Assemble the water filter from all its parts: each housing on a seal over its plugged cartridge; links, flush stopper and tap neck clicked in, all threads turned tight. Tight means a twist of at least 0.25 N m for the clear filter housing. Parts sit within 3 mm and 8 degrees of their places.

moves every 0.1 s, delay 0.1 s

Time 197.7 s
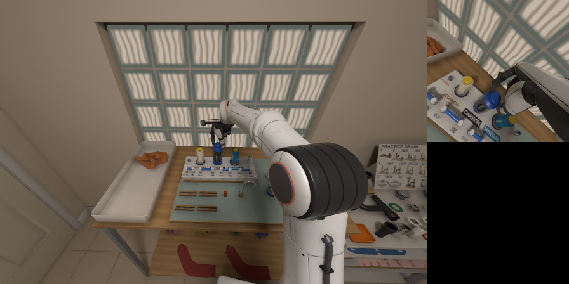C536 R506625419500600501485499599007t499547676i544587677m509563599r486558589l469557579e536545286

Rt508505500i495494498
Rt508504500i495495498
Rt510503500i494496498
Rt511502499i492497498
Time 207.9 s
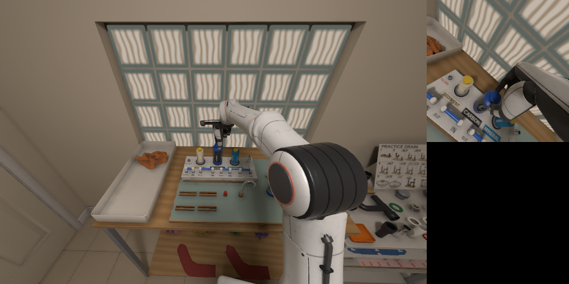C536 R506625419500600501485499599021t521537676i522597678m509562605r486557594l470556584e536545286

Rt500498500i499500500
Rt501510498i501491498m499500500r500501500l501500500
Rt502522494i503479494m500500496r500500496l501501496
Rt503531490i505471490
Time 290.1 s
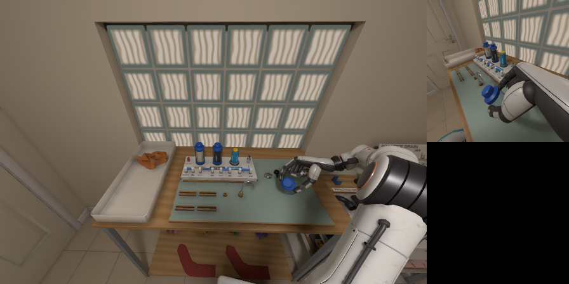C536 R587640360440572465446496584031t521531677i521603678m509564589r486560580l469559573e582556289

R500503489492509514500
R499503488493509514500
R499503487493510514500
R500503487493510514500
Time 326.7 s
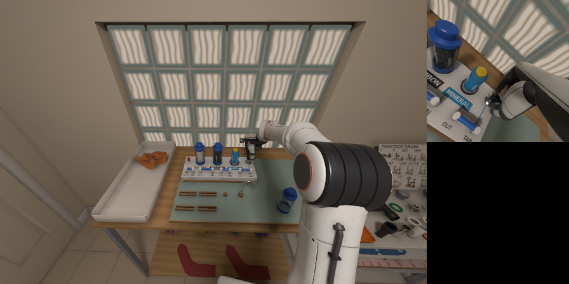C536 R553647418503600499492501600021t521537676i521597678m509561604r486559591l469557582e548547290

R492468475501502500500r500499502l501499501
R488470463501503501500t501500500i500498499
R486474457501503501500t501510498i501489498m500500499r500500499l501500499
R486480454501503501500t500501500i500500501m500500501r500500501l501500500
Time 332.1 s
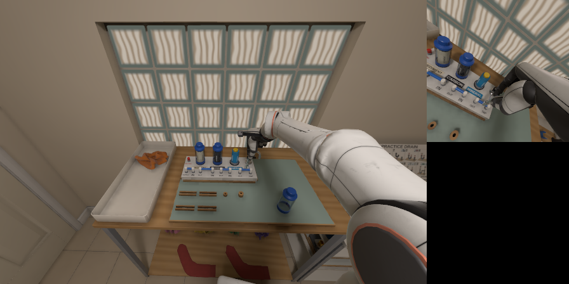C536 R546621395497600504503496600000t521554676i523579678m509564590r486560580l469559572e544537258

R516496545
R515499541501501499500
R511505529
R506508516
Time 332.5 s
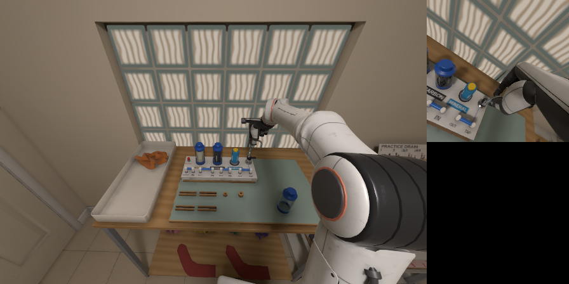C536 R553619414499600503503497600000t521554676i523579678m509564590r486560580l469559572e547541277

R502505505
R500501500
hold
hold
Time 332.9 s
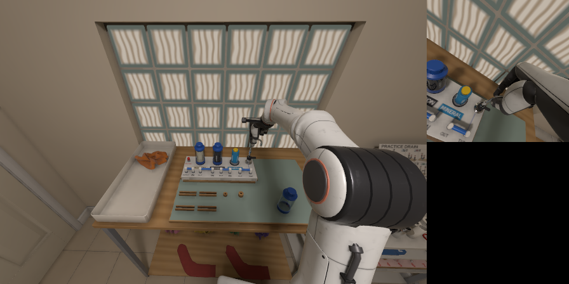C536 R554622419499600504504496600000t521554676i523579678m509564590r486560580l469559572e548543282

R501503498501499498500
R501507498502499497500
R501510498
R500511498
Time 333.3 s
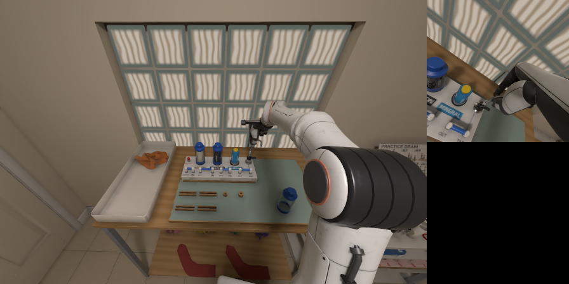C536 R554624419501600506503494600000t521554676i523579678m509564590r486560580l469559572e547543281

R500511499
R500509499
R501504498
hold
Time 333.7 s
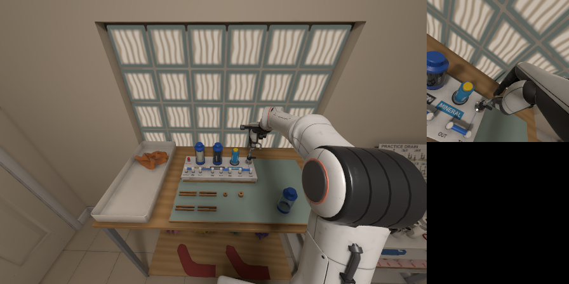C536 R554629419502600506503494600000t521554676i523579678m509564590r486560580l469559572e547543282

hold
R500501499t502508498i502491497r500501499
Rt500503499i500497499
Rt500499500i500501500r500499500
Rt500499500i499501500r500499500
R501500499t500498500i500502500
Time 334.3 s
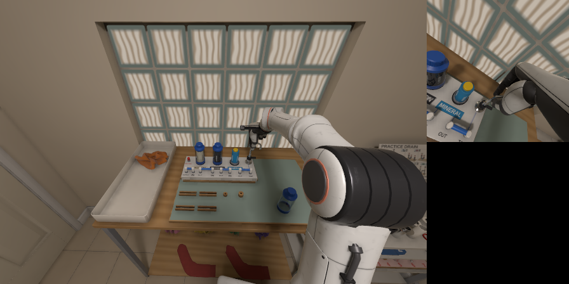C536 R554629419502600506503494600000t521552676i523580678m509564590r486560580l469559572e547543282

R501498499t500498500i499502500
Rt500495500i499506500m500499502r500500502l500499502
Rm500501505r500499505l500499504
Rm500500507l501496506
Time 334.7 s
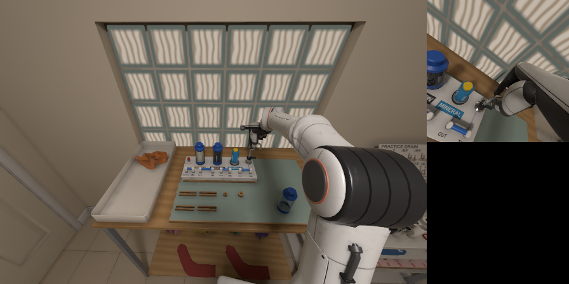C536 R555629419502600506503494600004t521549676i522584678m509564591r486560581l469559573e547543282

Rm500496508r500498509l501498507
Rt501498500i500502500m500498509l501499503
Rt501497500r500499506l501500502
R500498499t500497500m500502505r500500503l500500502
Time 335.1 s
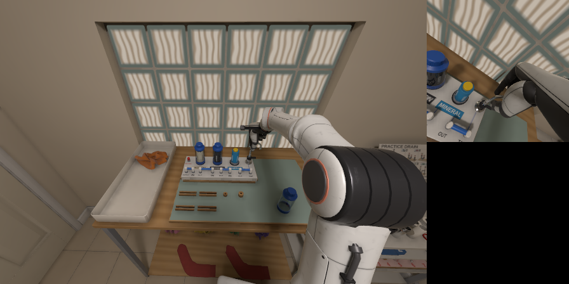C536 R555629419502600506503494600007t521546676i522588678m509561601r486557590l469556580e547543282

R500497499t500496500i499503499m500500503r500500503
R501498498t500498500l500500502
R502499496498500500500t500495500i499505500l501500502
R504501493497500501500t500497500l501500502
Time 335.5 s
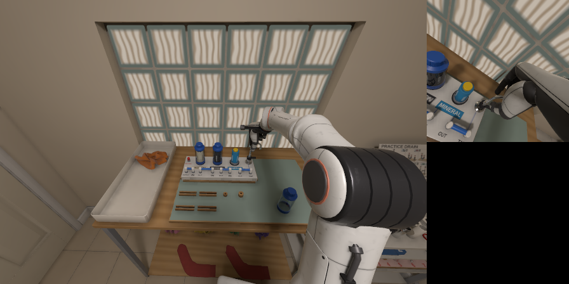C536 R555628419502600506503494600013t521542676i522590677m509562605r486557593l469556582e547543282

R505503492497500501500t500495500i500505500l501500502
R505505491497500501500i500504500
R503507494
R501509497499500500500
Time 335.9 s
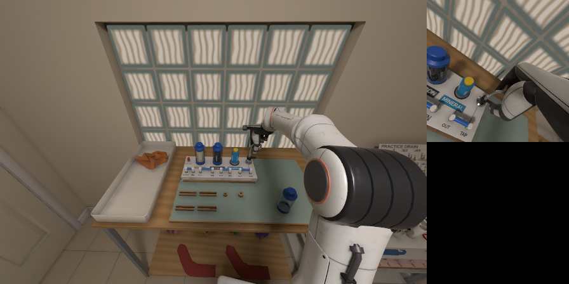C536 R556630416500600501503499600020t521537676i522595678m509562605r486557594l470556584e548543282

R500510498
R500514497m499500502
R499518497
R498521497m499500505
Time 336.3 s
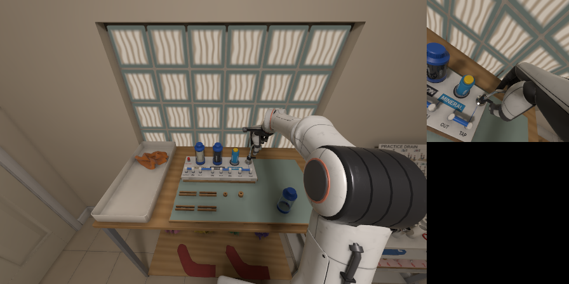C536 R557632416501600502503498600021t521537676i522596678m509562602r486557594l470556584e548543283

R498524496m499501506
R498527495
R498528495
Rm500501508
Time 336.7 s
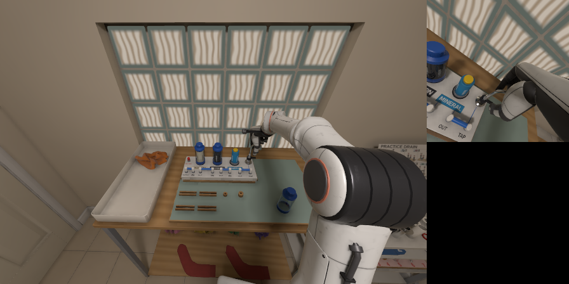C536 R557633417503600504502495600021t521537676i522596678m509562599r486557594l470556584e548543283

Rm500501509
Rm500501510
R498525494m499501511
R498516494m499501512
R498504495m499501513
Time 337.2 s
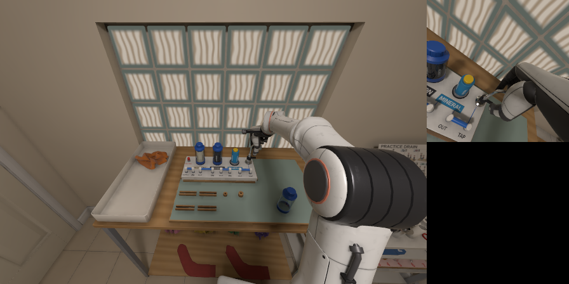C536 R557632417503600504502496600022t521537676i522597678m509563600r486557594l470556584e548543283

R498487497m500501513
R499468498m500500511
R501452496m500500503
R504450489t500499500i500501500m500501495
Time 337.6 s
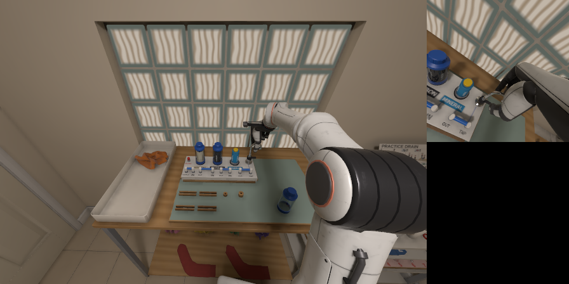C536 R556623415501600501503499600022t521537676i522597678m509562615r486557594l470556584e548542280

R511467474m500501493
R517486460t500498500
R520500453m500499497
R521507452t500498500i499502500m500499498
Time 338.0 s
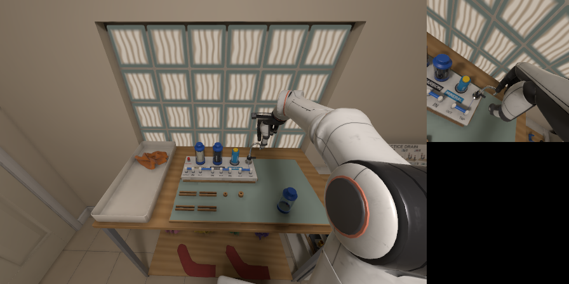C536 R562611402501600501503499600024t521536676i522597678m509564608r486557594l470556584e547539269

R521511452m500499498
R521512452t500498500i499502500m500499498
R521512450m500499499
R521511451t500498500i500502500
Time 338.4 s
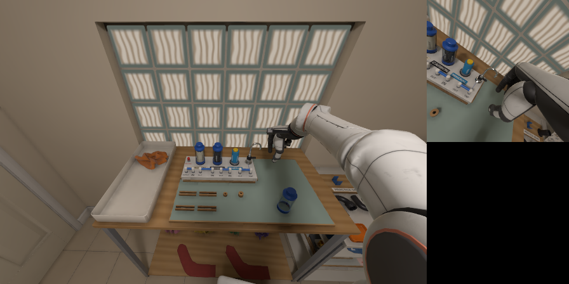C536 R571616382500600502503498600026t521534676i521599678m509562606r486557594l470556584e545536252

R521511451
R521512452t500498500i500502500
R521512452
R519512456t501499500i500501500
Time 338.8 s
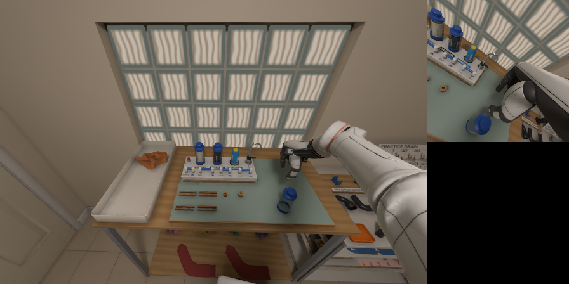C536 R580620361500600502502498600028t521532676i521601678m509562606r486557594l470556584e539537238

R514515469
R508518482498501500500
R503513493
hold
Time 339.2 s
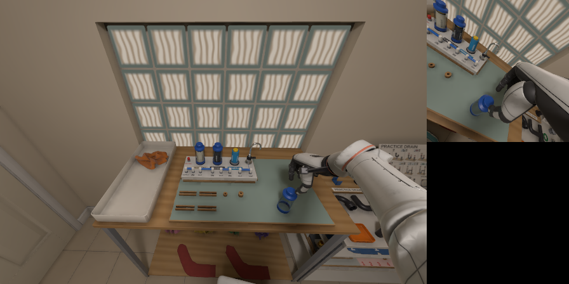C536 R584627350500600501503499600029t521532676i522601678m509562606r486557594l470556584e533538233

hold
hold
hold
hold
hold
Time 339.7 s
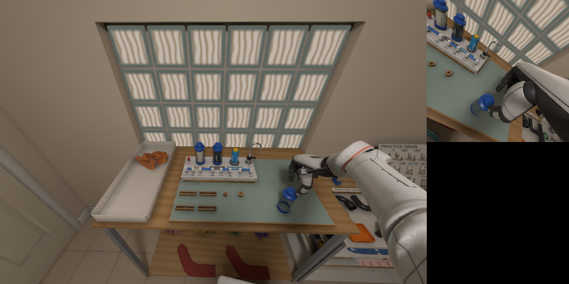C536 R585627350500600500503500600029t521532676i522601678m509562606r486557594l470556584e533538233

R501501500
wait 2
R500499499
R500501499
R498508498
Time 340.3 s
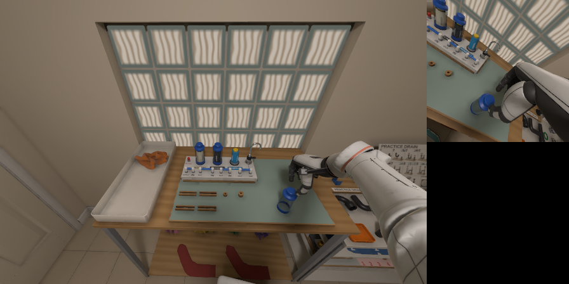C536 R585627350500600500503500600029t521532676i522601678m509562606r486557594l470556584e533538233

R496515497i500499500
R496517498t500504500i500495499m500500499r500500499
R498515499t500501500i500499500m499500500r500500501
R500509499m499500500
